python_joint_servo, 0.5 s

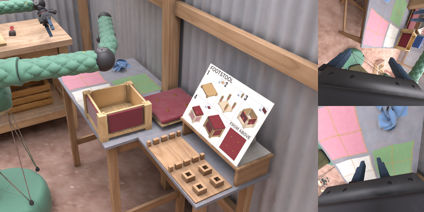R joints 93 22 -87 92 93 -94 -16, 792 59 199, 0 0 -100, 100 -5 0, 34. L joints 85 94 -76 124 -54 70 -151, 550 437 251, 13 -64 -76, -1 -77 64, 110. Torso joints 594. Base. Camera 45 -1918 1103, 42 74 -53, 87 -49 1
right.servo_j([1.630, 0.376, -1.516, 1.614, 1.621, -1.637, -0.276])
right.gripper.move(0.034)
left.servo_j([1.484, 1.643, -1.332, 2.172, -0.947, 1.216, -2.636])
left.gripper.move(0.110)
torso.move(0.594)
base.move(0.000, 0.000, 0.000)

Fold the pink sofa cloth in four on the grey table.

right.servo_j([1.629, 0.377, -1.516, 1.615, 1.621, -1.636, -0.277])
left.servo_j([1.484, 1.642, -1.332, 2.173, -0.948, 1.216, -2.635])
base.move(0.001, 0.023, 0.000)
